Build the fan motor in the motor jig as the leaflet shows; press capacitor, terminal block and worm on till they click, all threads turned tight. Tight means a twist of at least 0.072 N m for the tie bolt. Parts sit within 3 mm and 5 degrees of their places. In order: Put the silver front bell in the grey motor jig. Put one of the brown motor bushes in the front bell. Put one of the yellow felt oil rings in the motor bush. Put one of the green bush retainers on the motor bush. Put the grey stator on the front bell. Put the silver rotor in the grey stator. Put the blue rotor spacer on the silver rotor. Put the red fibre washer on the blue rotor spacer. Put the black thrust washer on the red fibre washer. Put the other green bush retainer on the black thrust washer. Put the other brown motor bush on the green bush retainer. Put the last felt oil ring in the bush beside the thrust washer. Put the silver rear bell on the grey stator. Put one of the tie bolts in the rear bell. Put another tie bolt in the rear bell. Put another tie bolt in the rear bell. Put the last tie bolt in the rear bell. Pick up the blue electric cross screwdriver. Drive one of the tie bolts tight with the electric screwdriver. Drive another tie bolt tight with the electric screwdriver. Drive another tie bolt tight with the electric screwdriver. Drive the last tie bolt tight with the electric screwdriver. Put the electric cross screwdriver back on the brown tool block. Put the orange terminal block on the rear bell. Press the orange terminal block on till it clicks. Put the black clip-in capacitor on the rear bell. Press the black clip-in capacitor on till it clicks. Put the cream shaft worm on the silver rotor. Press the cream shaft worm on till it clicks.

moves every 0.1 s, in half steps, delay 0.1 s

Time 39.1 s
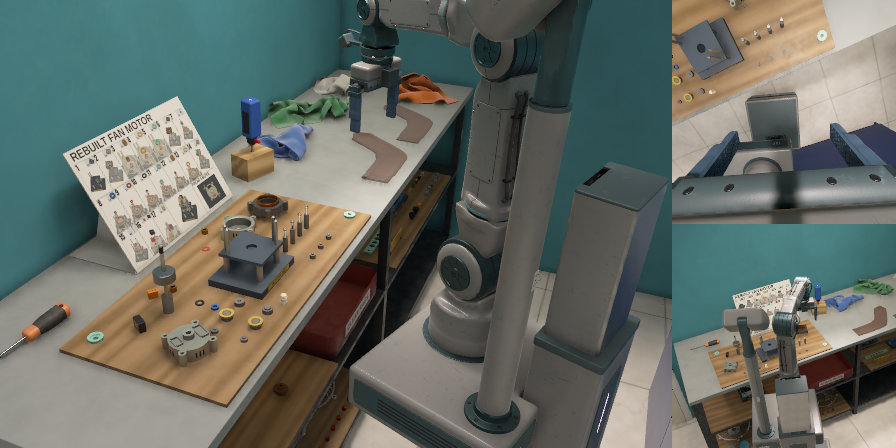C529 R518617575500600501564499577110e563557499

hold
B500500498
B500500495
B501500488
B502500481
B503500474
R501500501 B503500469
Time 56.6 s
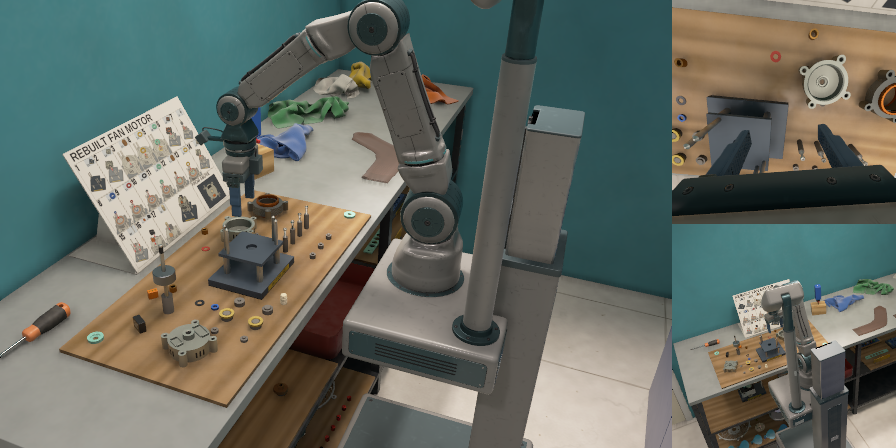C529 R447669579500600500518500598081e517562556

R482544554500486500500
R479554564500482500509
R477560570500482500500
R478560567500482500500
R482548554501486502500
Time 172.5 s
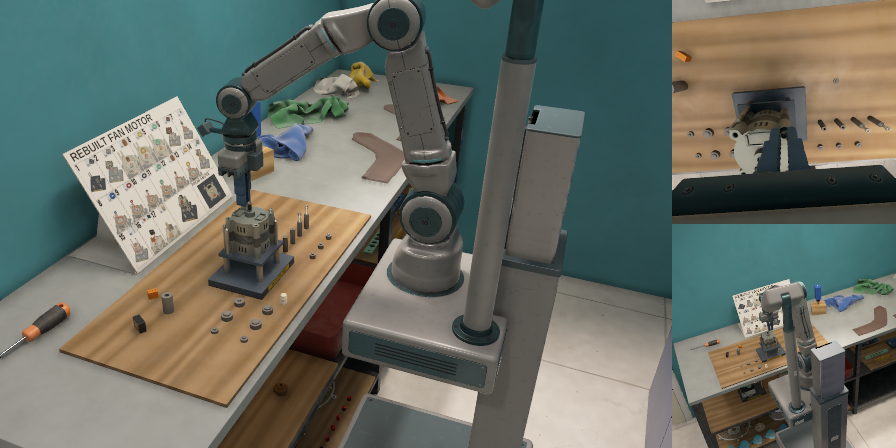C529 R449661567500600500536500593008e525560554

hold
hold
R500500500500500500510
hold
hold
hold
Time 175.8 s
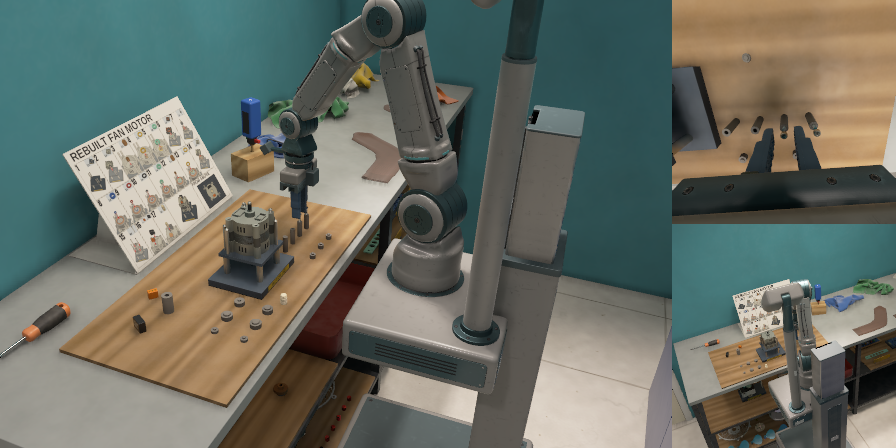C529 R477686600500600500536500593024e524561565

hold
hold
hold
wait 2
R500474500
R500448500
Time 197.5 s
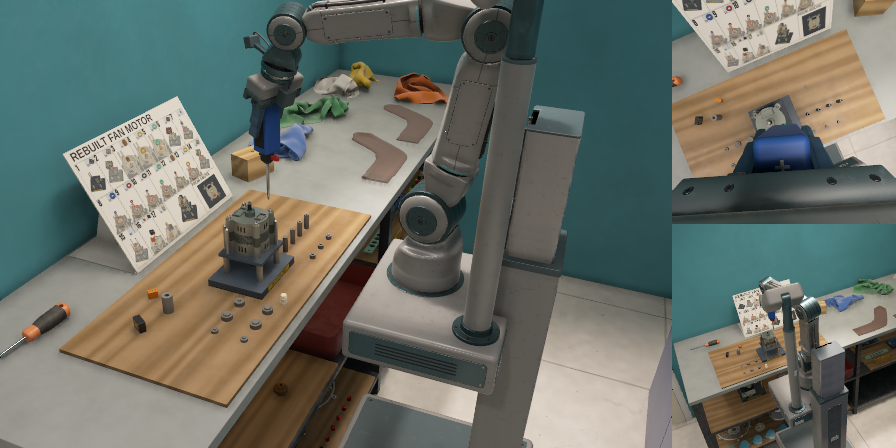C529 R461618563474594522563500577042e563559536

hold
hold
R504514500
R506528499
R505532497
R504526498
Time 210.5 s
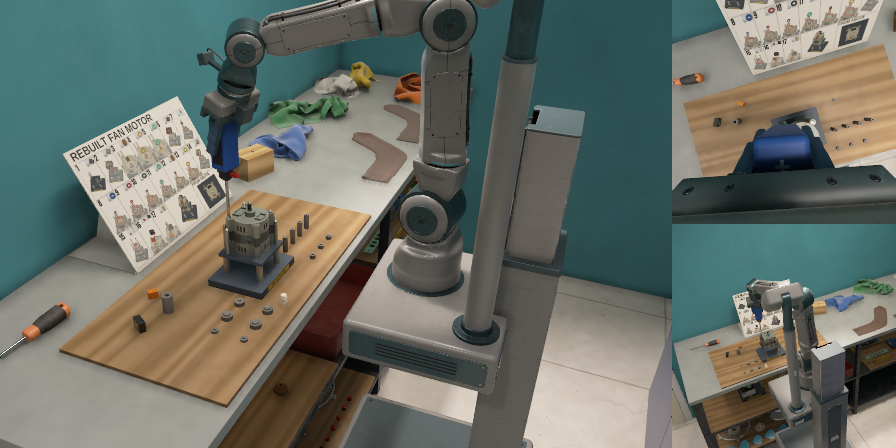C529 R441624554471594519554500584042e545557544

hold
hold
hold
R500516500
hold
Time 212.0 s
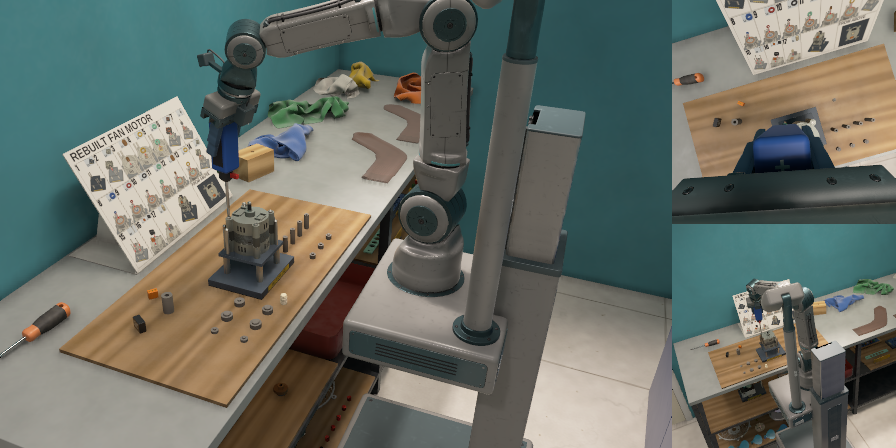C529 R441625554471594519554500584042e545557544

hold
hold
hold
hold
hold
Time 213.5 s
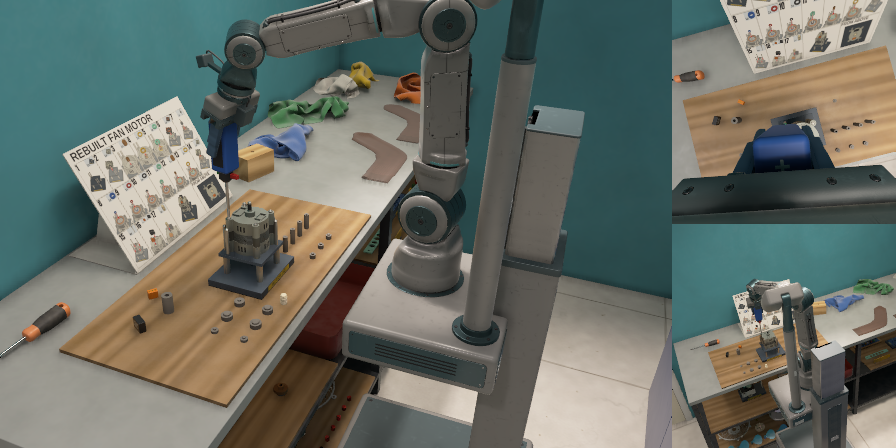C529 R441625554471594518552500586042e545557544

R500490500500496500500
R502490499500496500500
R502486499
R500480500
R500484500
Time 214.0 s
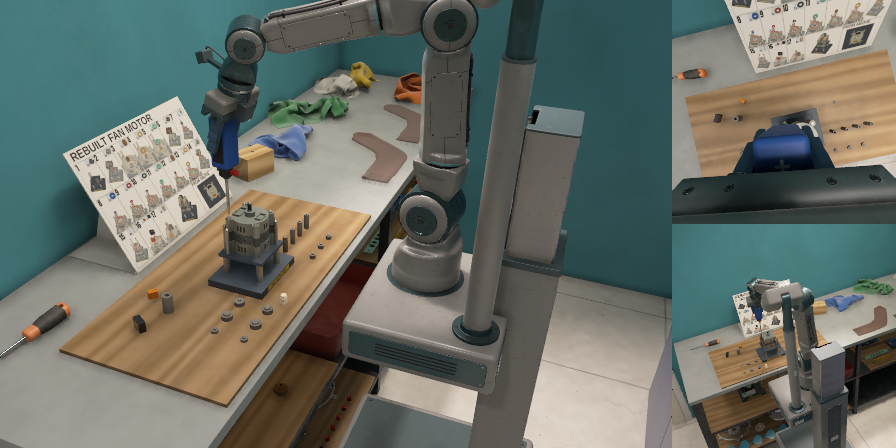C529 R441623554470594517549500587042e546557544

hold
hold
R507486514
R513476530
R521476550
R525486559
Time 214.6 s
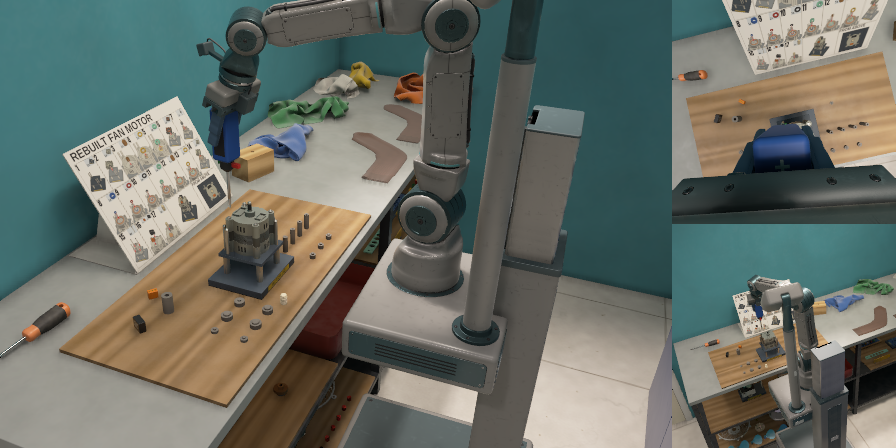C529 R442619556471594517549500587042e547557543

R525494559
R521498547
R513498530
R505498511
hold
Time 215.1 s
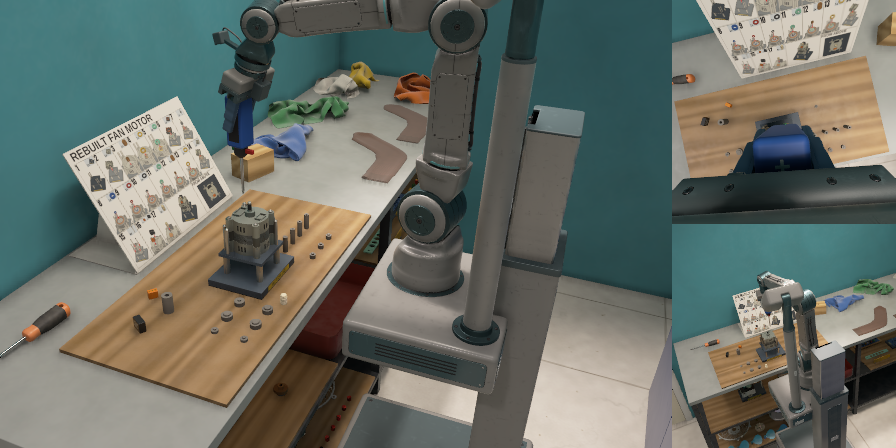C529 R447618569471594517549500587042e550557542

hold
hold
R500514500
R502530499
R502534499
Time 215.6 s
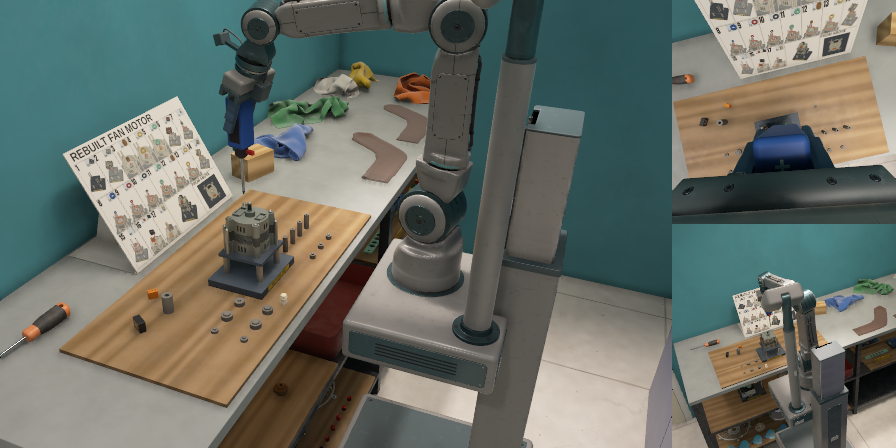C529 R447619569470594517549500587042e550557542

R502526499
R502520499
R500518500
R500516500
hold
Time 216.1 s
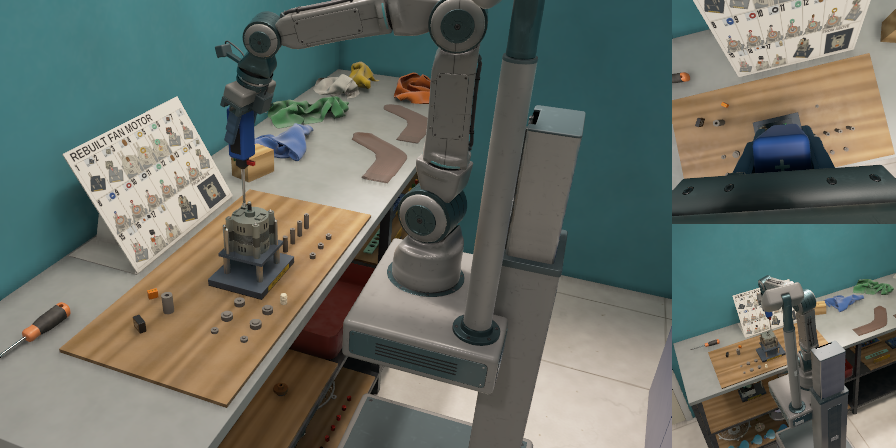C529 R447624569470594517549500587042e550557542

hold
hold
hold
R498516501
hold
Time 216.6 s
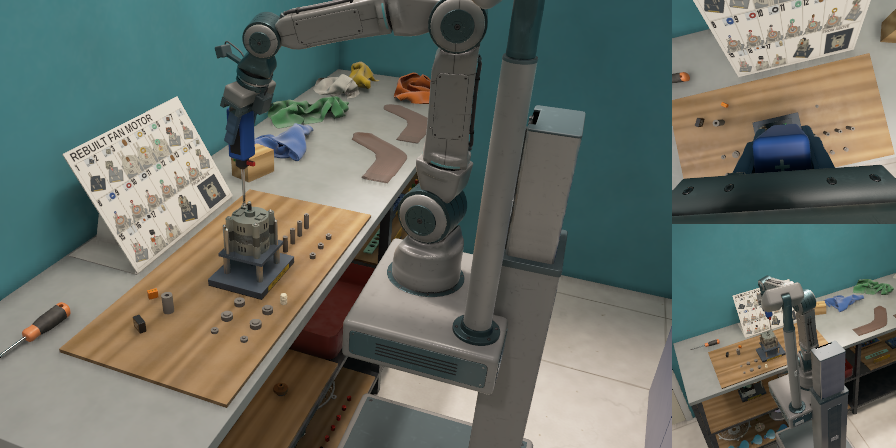C529 R447624569470594517549500587042e550557542

R500516500
hold
R501516502
hold
R499516503
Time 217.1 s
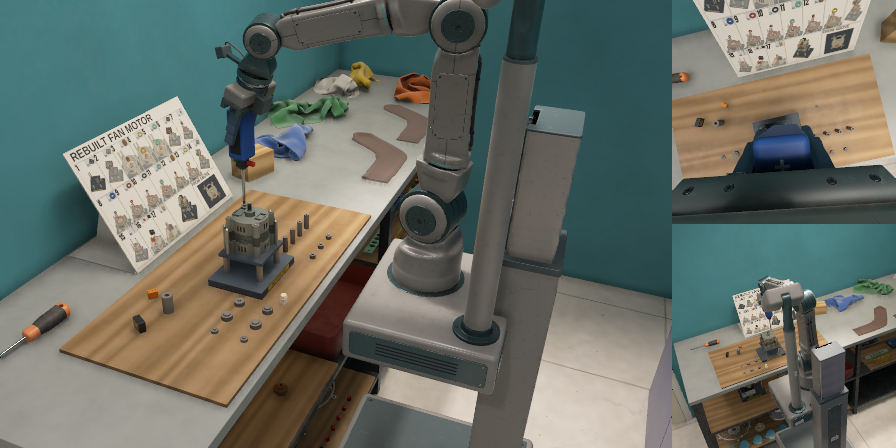C529 R447625569470594517549500587042e550557542

R498516501
hold
R500516500
hold
hold
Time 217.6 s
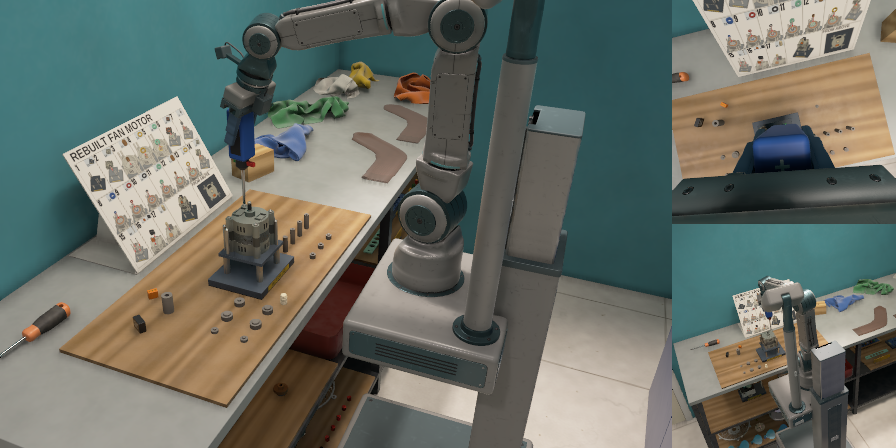C529 R447625569470594517549500587042e550557542

hold
hold
hold
hold
hold
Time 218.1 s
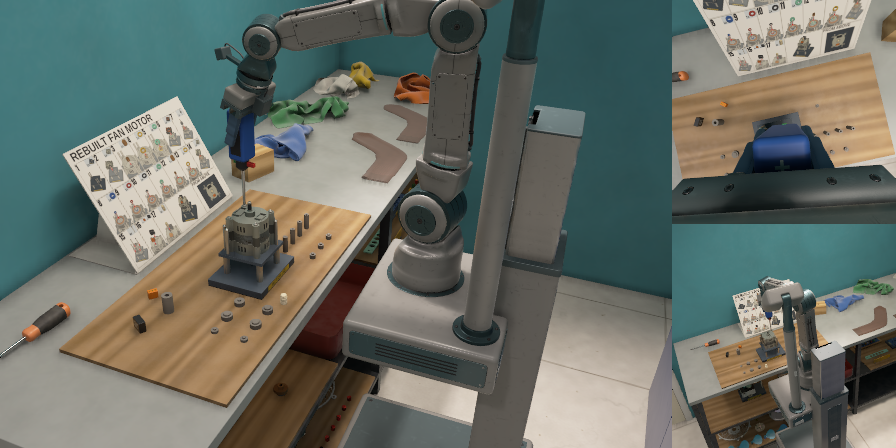C529 R447625568470594517549499587042e550557543

hold
hold
R501512502
hold
hold
R499506503
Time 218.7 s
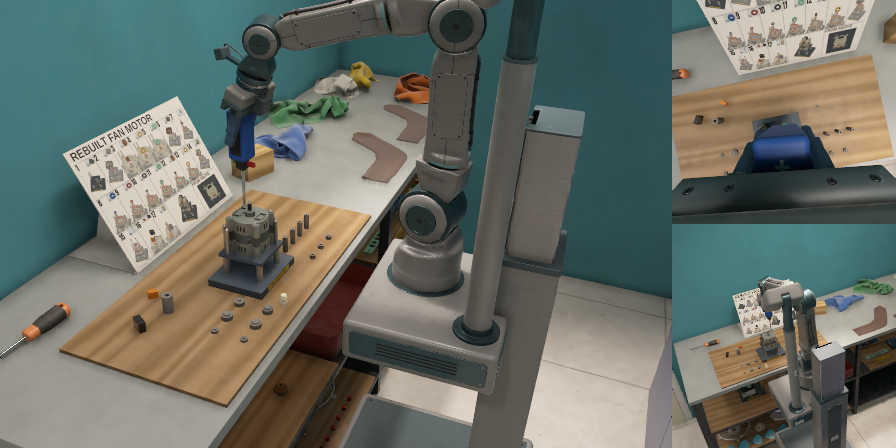C529 R447625568470594517548499588042e550557543

R499498503498504501500
R499496503498502501500
R501494502498500501500
R500494500501498502500
R500492500501496502500
R500490500501494502500
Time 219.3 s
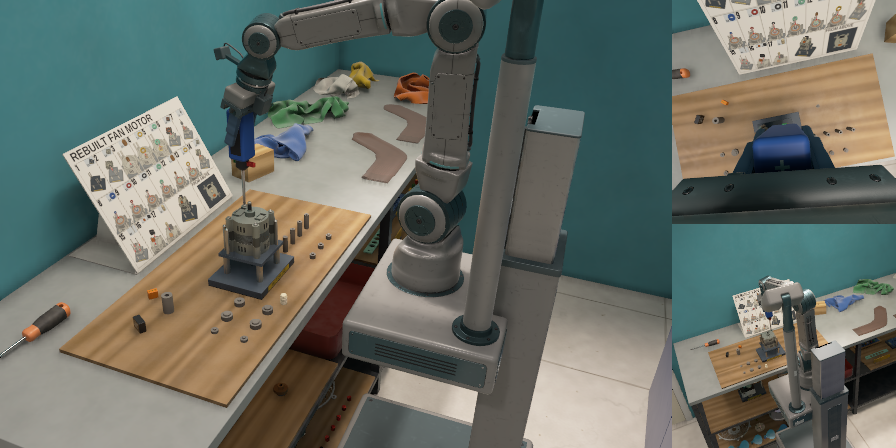C529 R447625569470594516547500588042e550557543

R500490500
R502486499500496500500
R500480500
R500484500
hold
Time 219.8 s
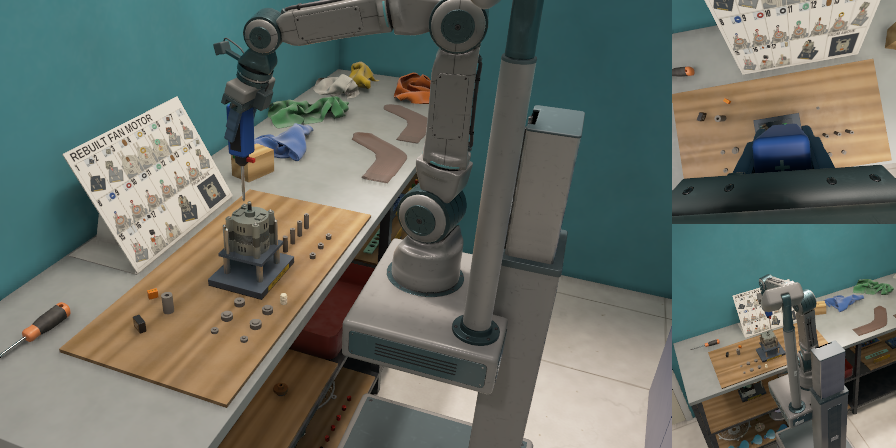C529 R447622569469594515544500590042e551557542

hold
hold
R502478504
R500462509
R499466525500502500500
R496488547500504500500
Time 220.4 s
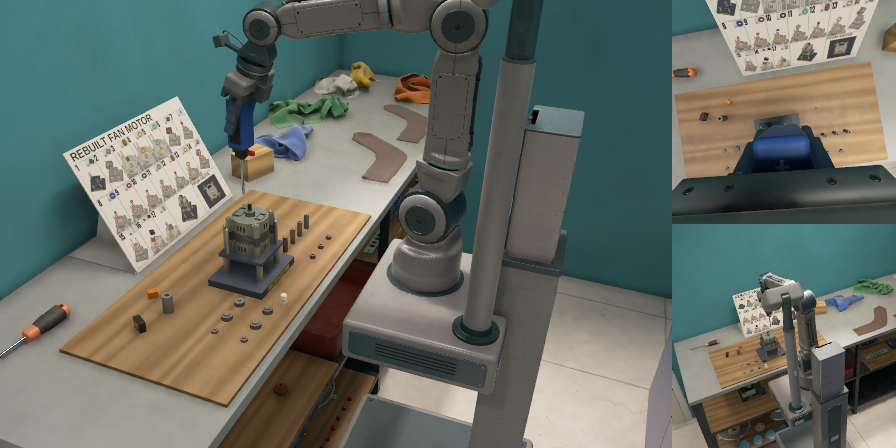C529 R447618569469594515544500590042e551557542

R492508578500504500500
R491518598500506500500
R491524612500506500500
R491522612500506500500
R492522614500506500500
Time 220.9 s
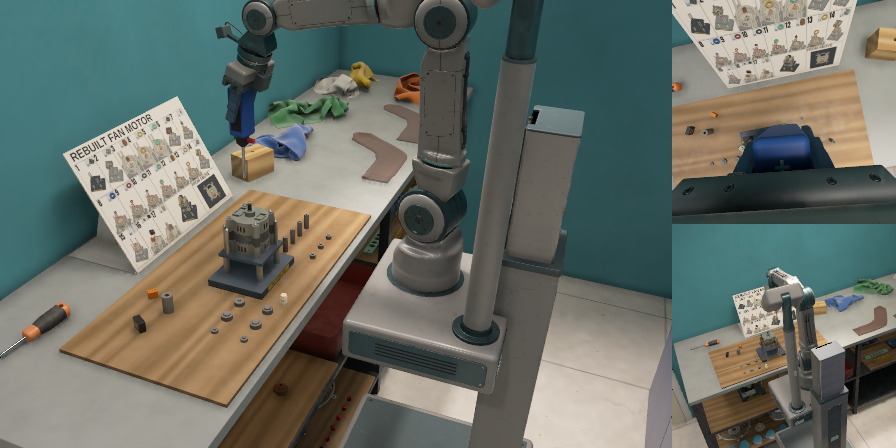C529 R445620588470594516547500588042e544557547

R492524614501506502500
R492524614501506502500
R492524614500506500500
R490522614500506500500
R490524614502506499500
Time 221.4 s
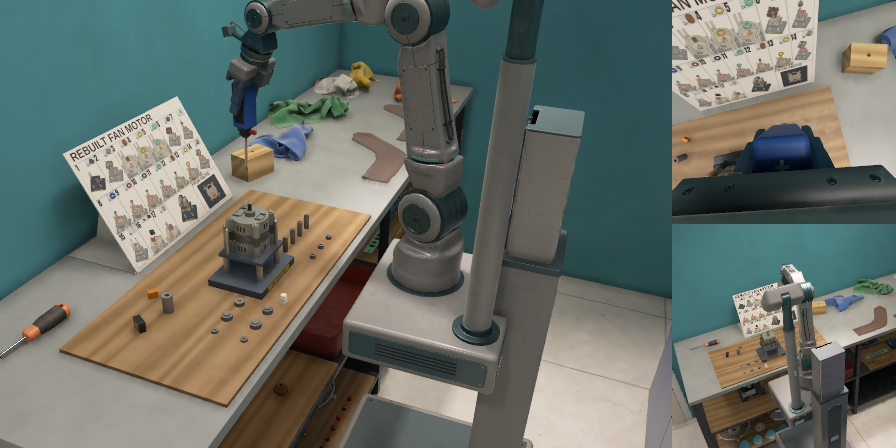C529 R443626620471594517552500585042e530560562

R491522612503506501500
R491524612501506502500
R492524614501506502500
R492524614500506500500e462540577
R491522612500506500500
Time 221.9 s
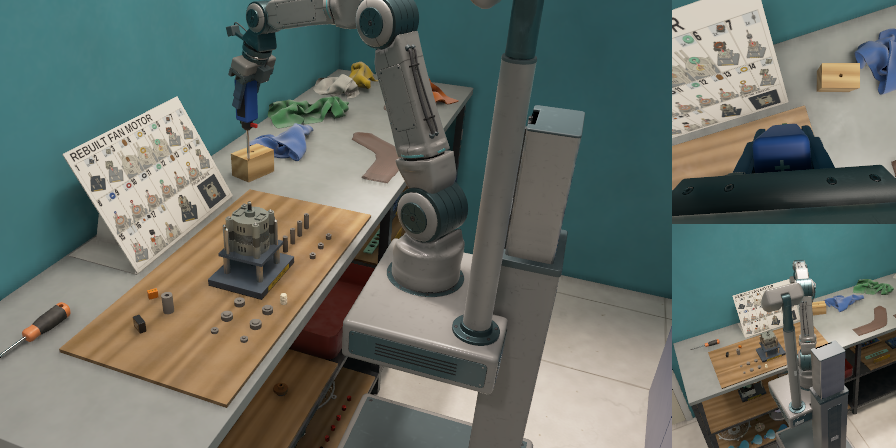C529 R440632645472594519556500583042e521565575

R492524614500506500500
R489524613501506502500
R489524613503506501500
R489522613503506501500
R490522610500506500500
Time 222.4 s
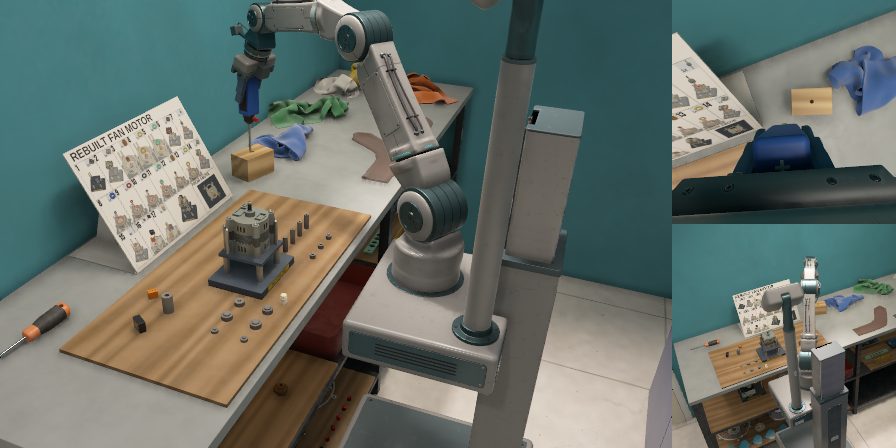C529 R438639677473594520560500580042e509583600

R493520593500506500500
R495514572
R496504538503502501500
R498498514
hold
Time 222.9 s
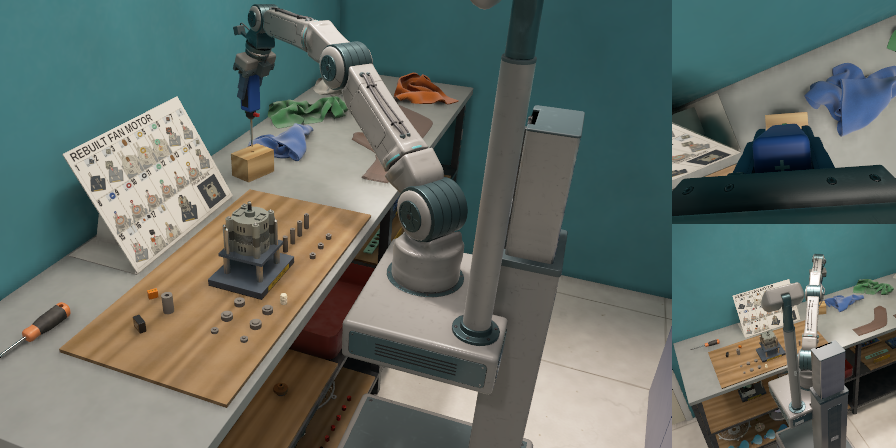C529 R436643694474594521563500578042e503598612

hold
hold
R503510496
R504520496
R503528496
R502528499
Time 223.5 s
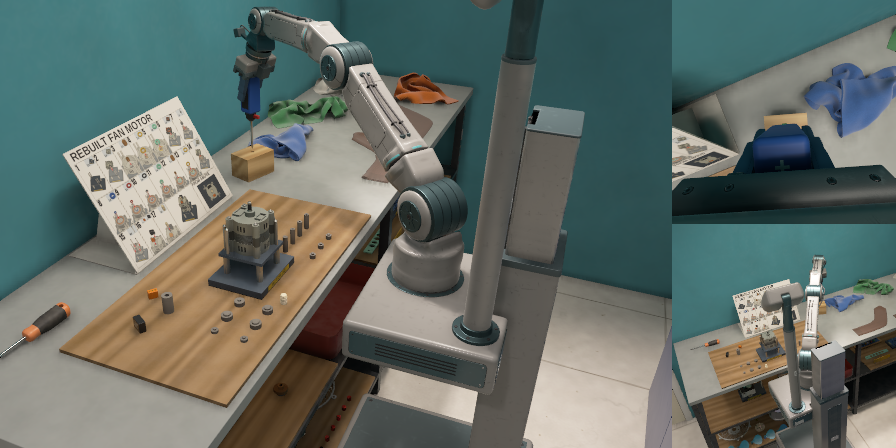C529 R436645694474594522563500577042e504597611

R502538499
R502548499
R502554499
R500552500
R502540499
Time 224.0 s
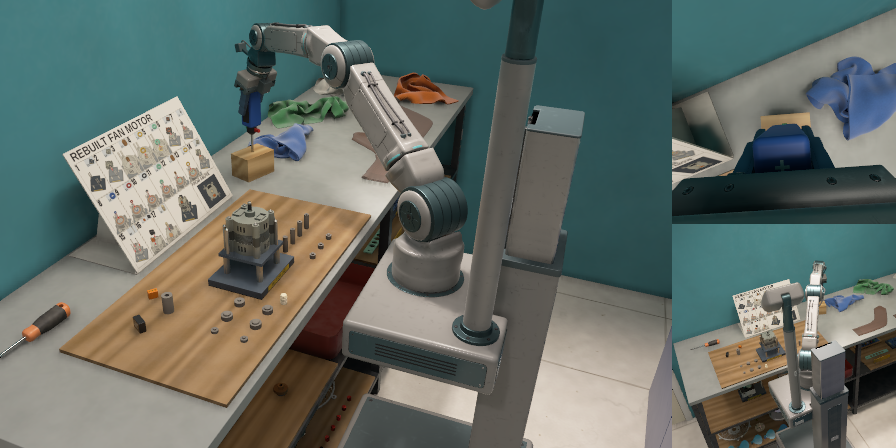C529 R436656694474594522563500578042e504597611

R502526499
R502510499
hold
hold
R500498500500500500522
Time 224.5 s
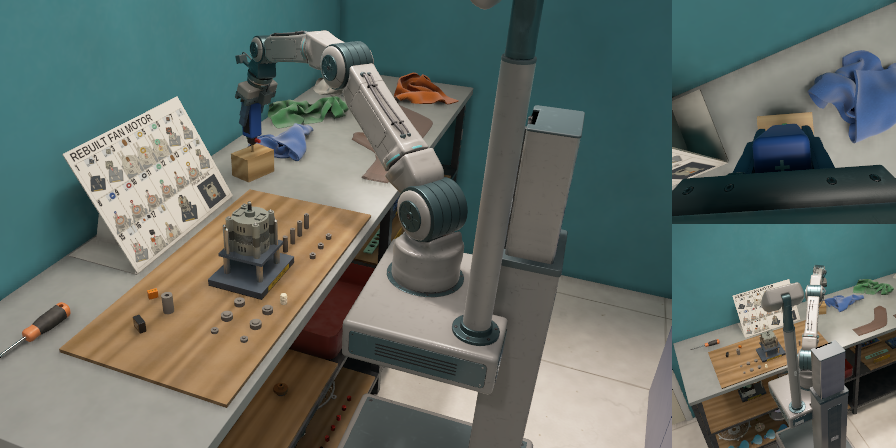C529 R436663694474594522563500578042e504598612

hold
hold
hold
R501498497
R502482499
R500458500
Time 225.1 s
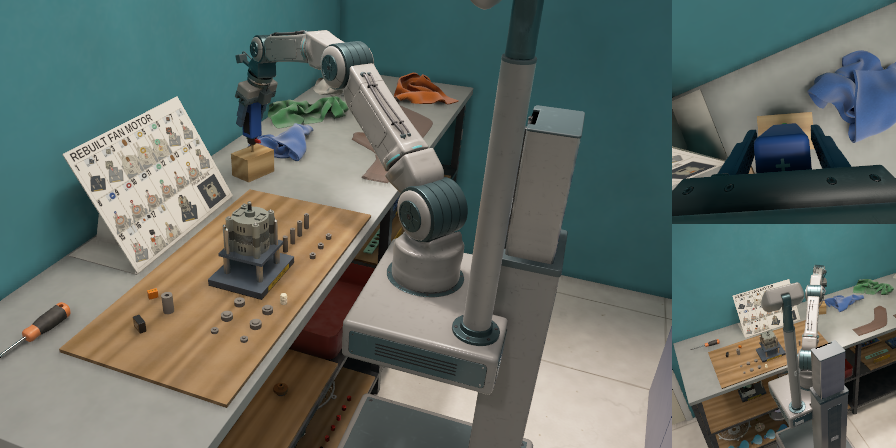C529 R436661694474594522563500578064e504597611

R498430501
R498414496
R497416486499502498500
R494434470498502496500
R489462443496504496500
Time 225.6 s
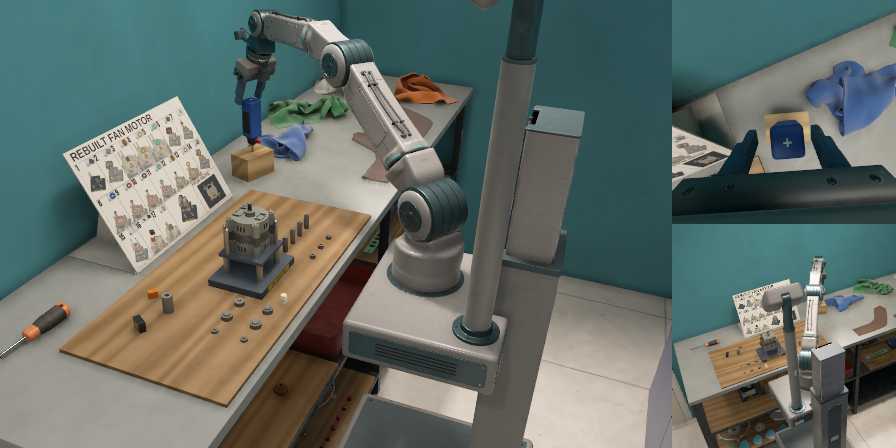C529 R436645693474594522564500577064e504596610

R484484419494506492490
R483502399491508491500
R479514390490508489488
R480526389490508489500
R480534389490508489490
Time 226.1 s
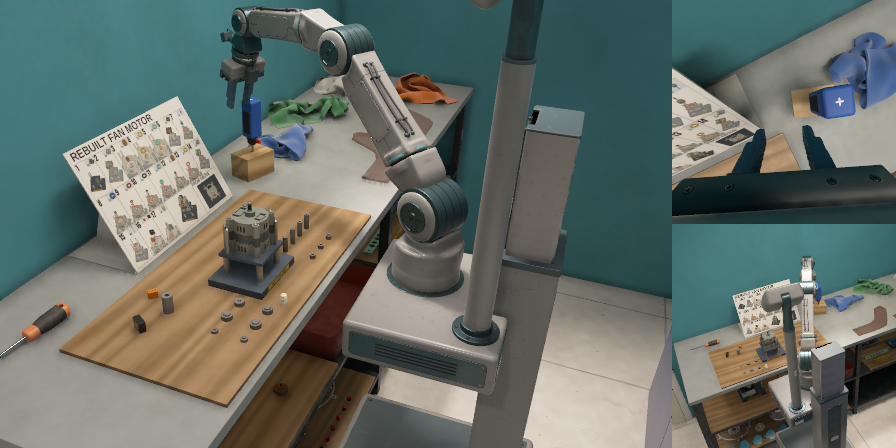C529 R432643670482597517568500573044e503586598

R480540389490508489500
R480538389490508489500
R480538389488506490500
R480538389488508490500
R480538389488508490500
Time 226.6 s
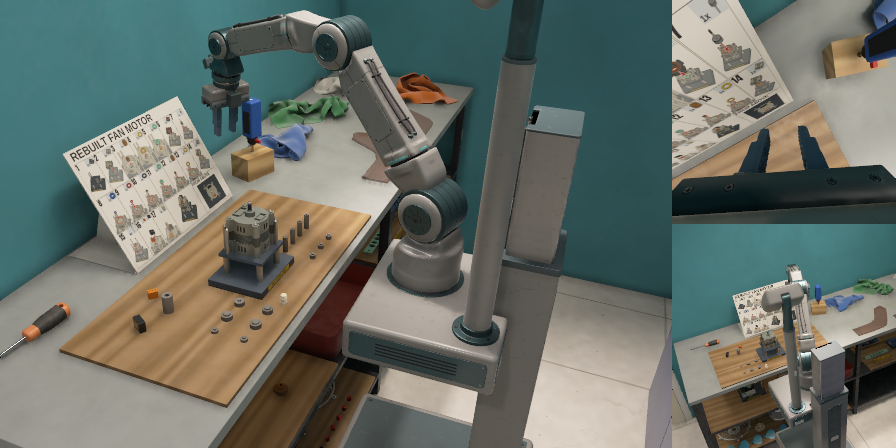C529 R427653643491599509573500569034e501579585

R480538389490508489500
R480538389489506492500
R479538390489508492500
R479538390493508495500
R477538391496508496500
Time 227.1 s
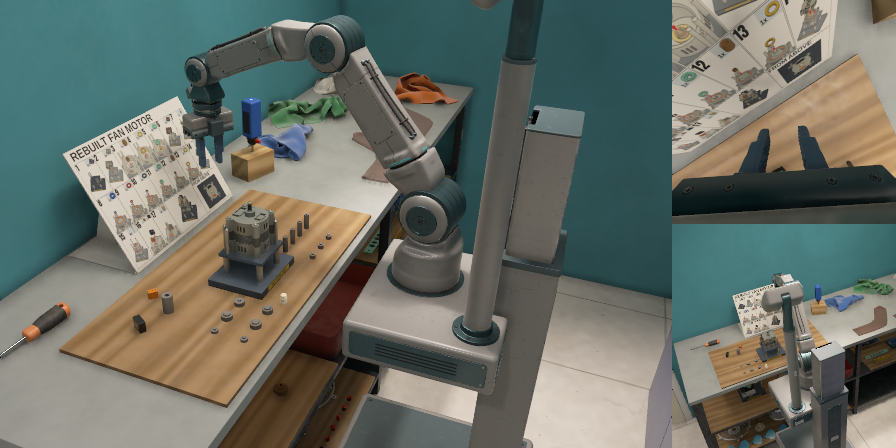C529 R422662615499600501577500563034e497577576

R477536391497508499500
R478536393500508500500
R478538393500508500500
R478538393500506500500
R478538393500508500500
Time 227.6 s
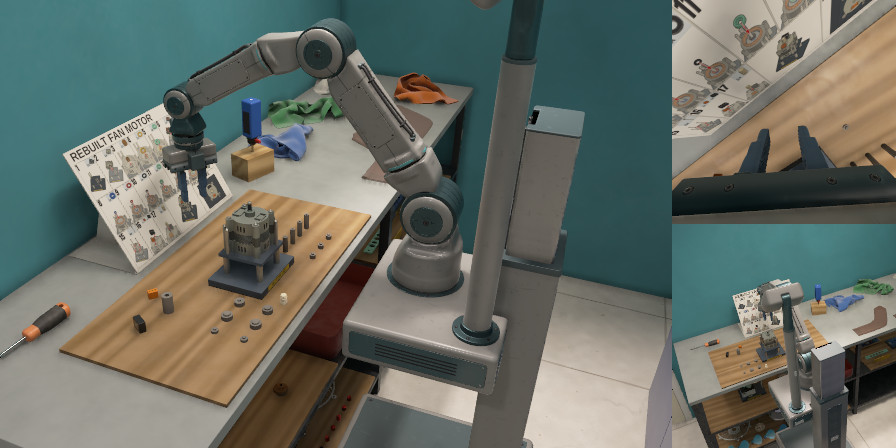C529 R416672588500600500582500558034e493577565

R478538393500508500500
R477538391500508500500
R476540394500508500500e473516464
R478538393500508500500
R478538393498506501500
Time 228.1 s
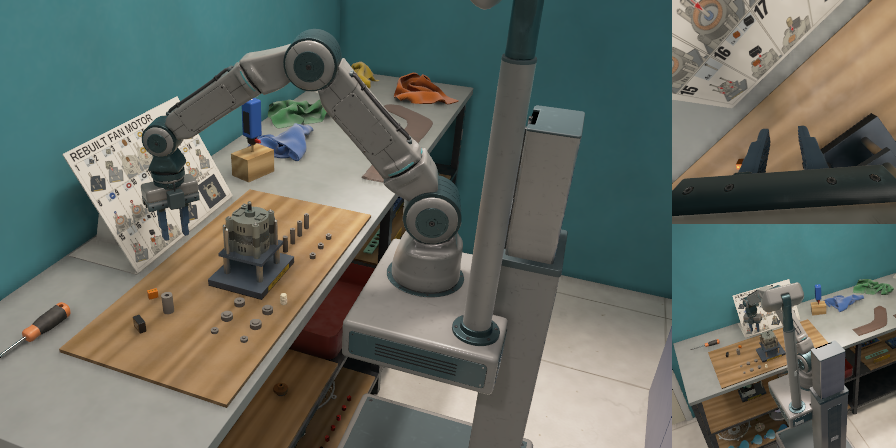C529 R411682561500600501585500552034e487579555

R478538393500506500500
R477536395500508500500
R480532411
R487524433498504501500
R493512463
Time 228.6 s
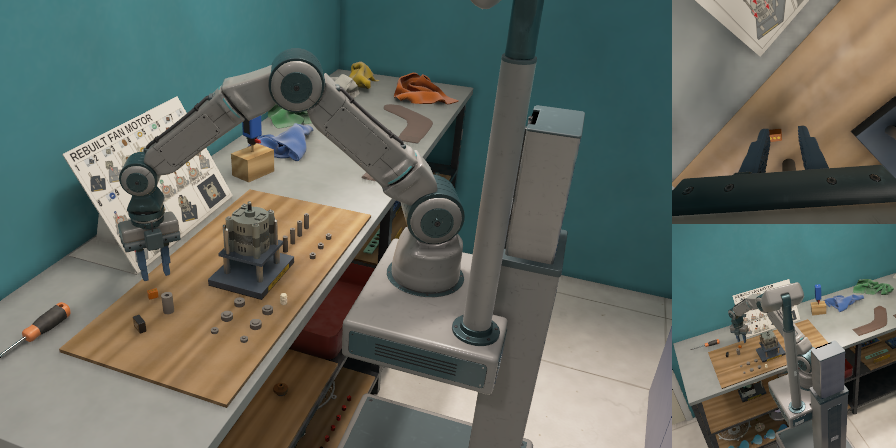C529 R405691536500600500588500547034e480586543

R496504487500502500500
hold
R501500502
hold
R500510500
R498528496500496500500
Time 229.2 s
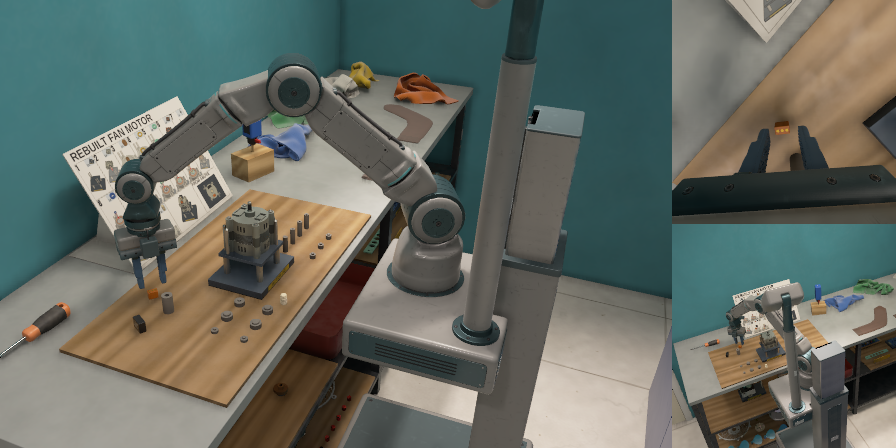C529 R405692533500600500589500546034e479587541

R498538496500494500500
R499532498
R500518500
hold
R500502500
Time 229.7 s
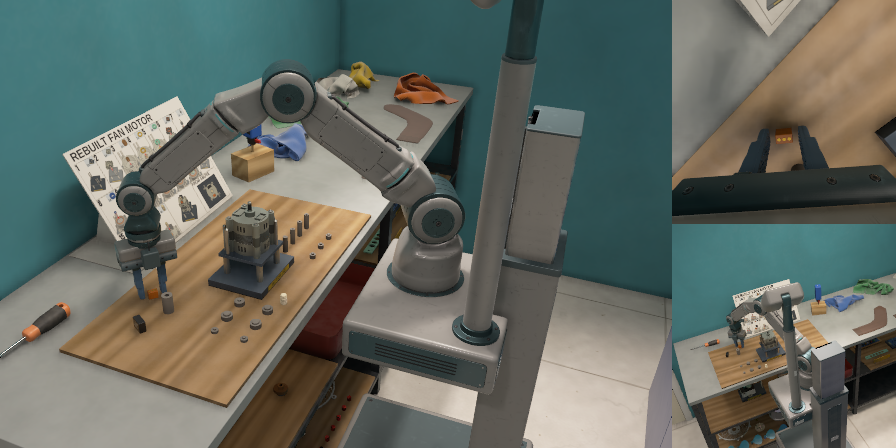C529 R404698532500600500587500549034e476590541

hold
R501500502500500500476
hold
hold
hold
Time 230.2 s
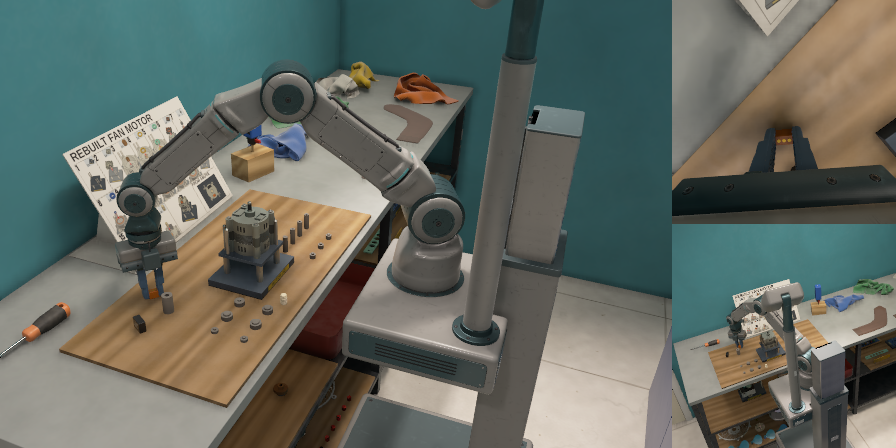C529 R405699532500600500587500549019e476590541

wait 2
R504476503500498500500
R512452505500496500500
R533432513500488500500
R553430521500482500500
R564426526500478500500
R570422528499476498500
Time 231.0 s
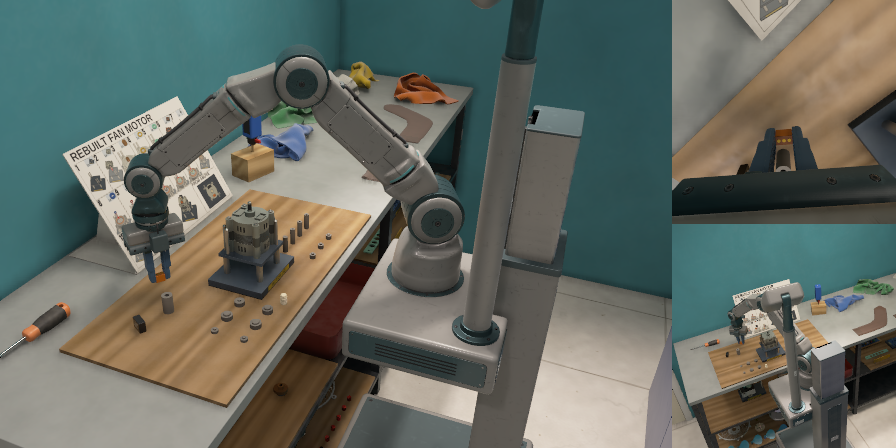C529 R410687535500600500584500555019e484582543

R572422527499474498500
R572424529499474498500
R572424529500474500500
R572422529499474498500
R573424530499474498500
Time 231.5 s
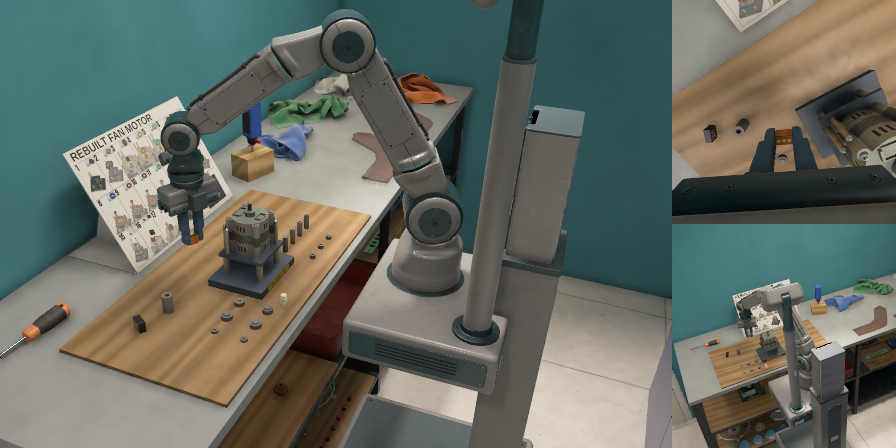C529 R428668542499600500570500572019e505567548

R576428531499472498500
R581440533500470500500
R587450535500468500500
R583468532499470498500
R572484529499474498500
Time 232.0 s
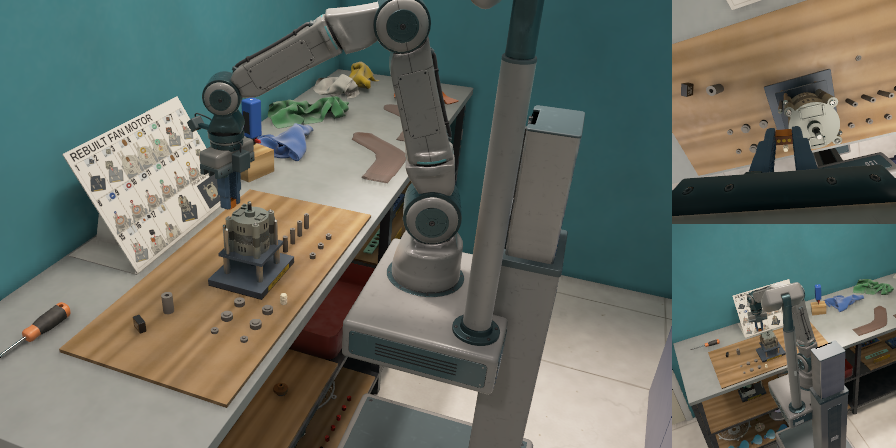C529 R448652550499600500550500587019e529559549

R551508521501482497500
R532522515502488499500
R514522506
hold
hold
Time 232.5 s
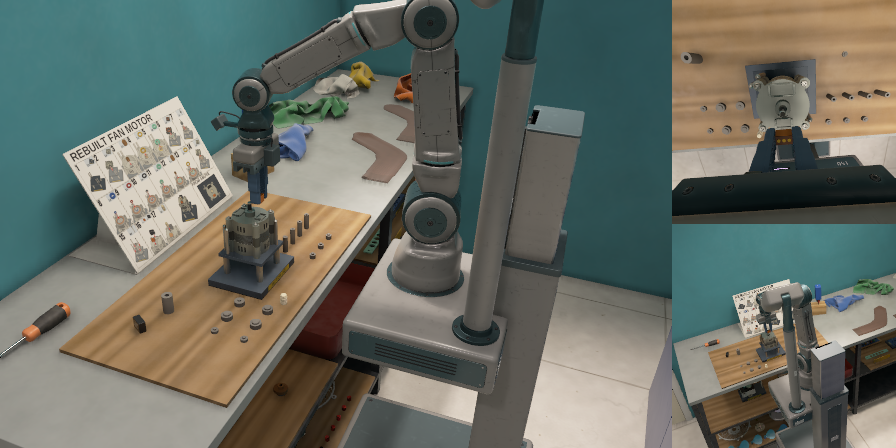C529 R459653555500600500536500593019e539557548

hold
R500516500500502500500
R502532499500506500500
R502536499500506500500
R501526497500504500500
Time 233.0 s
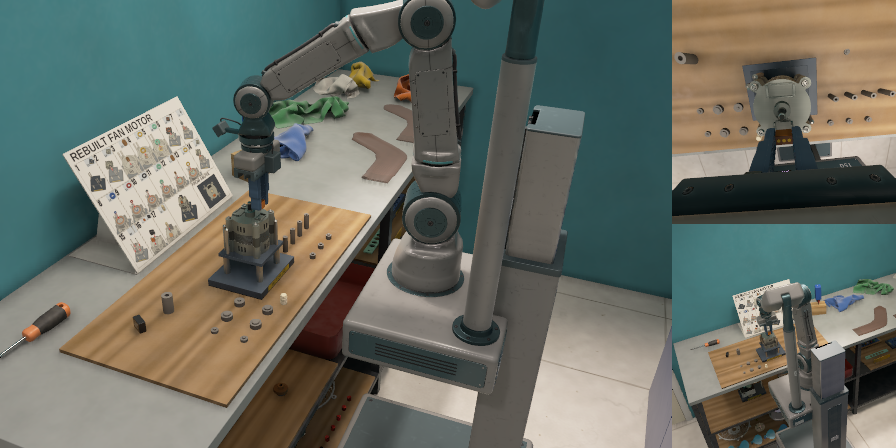C529 R460657555500600500539500592019e537557548

R500518500
R500516500
hold
hold
hold
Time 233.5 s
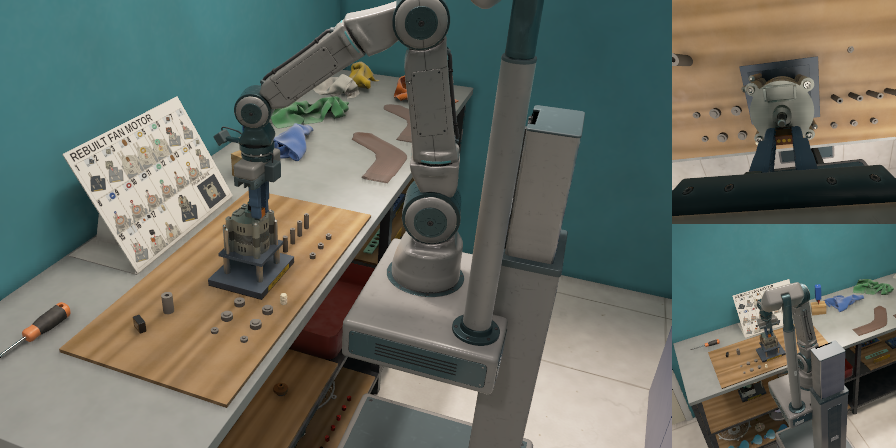C529 R459661555500600500539500592019e535558549

R500508500
R500514500
R500518500
R500524500
hold
hold
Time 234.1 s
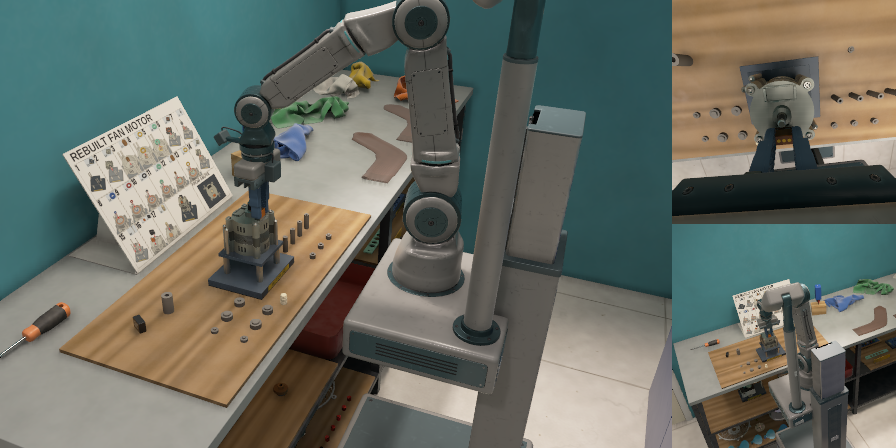C529 R459661555500600500539500592019e534558549

R502512499
R502504499
R502502499500496500500
R501502497500494500500
R501502497500494500500
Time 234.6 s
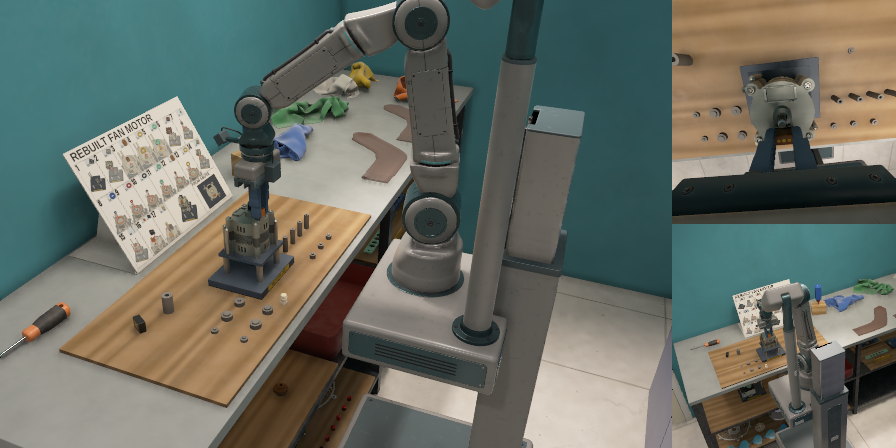C529 R459661555500600500538500593019e535558549

hold
hold
R502502499499500498509
R502500499
R502498499
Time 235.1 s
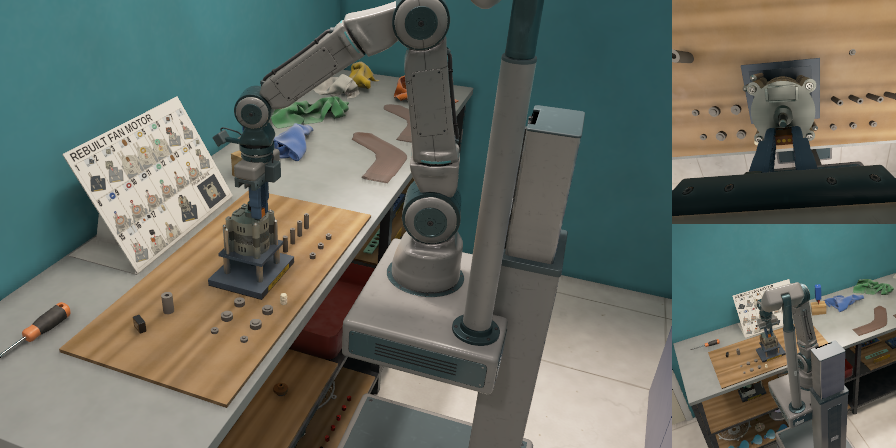C529 R459661555500600500536500593019e535558549

R502494499
R502490499500500500509
R500490500
hold
hold
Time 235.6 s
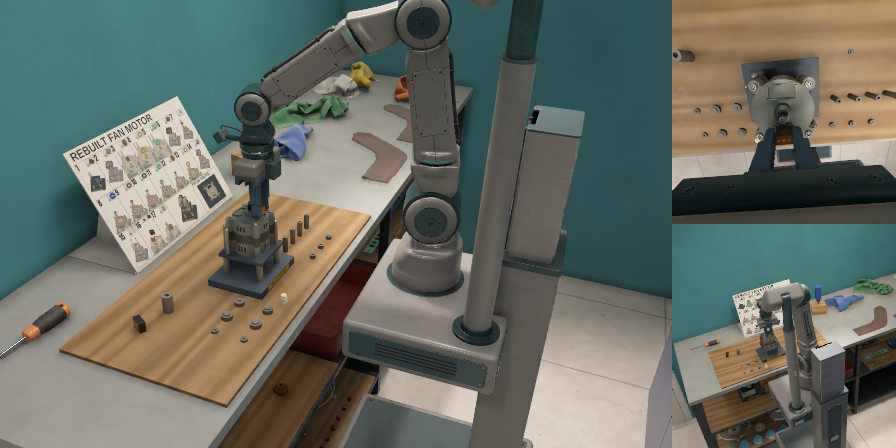C529 R460660554500600500536500593020e536558549

hold
R500486500500500500490
R500474500
R500468500
R500474500
R500484500
